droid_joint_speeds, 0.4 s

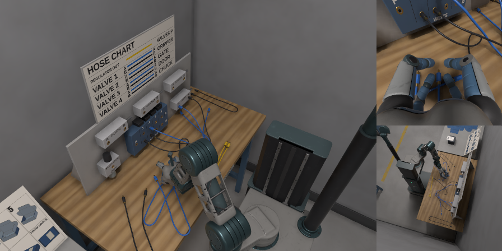R joints 27 83 32 135 14 -39 152, -24 -496 54, -46 -67 -59, -35 74 -57, 37, tips 0 -28 158, 28 0 157, 0 28 157, -28 0 158. Torso joints 580. Base. Camera 645 41 1146, -62 -39 -69, -54 84 1

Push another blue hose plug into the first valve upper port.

[0.00, 0.00, 0.24, -0.07, 0.03, -0.16, 0.04, 0.77, 0.000, 0.000, 0.000, 0.000, 0.000, 0.000, 0.000, 0.000, 0.000, 0.000, 0.000, 0.000, 0.000, 0.000, 0.000, 0.000]
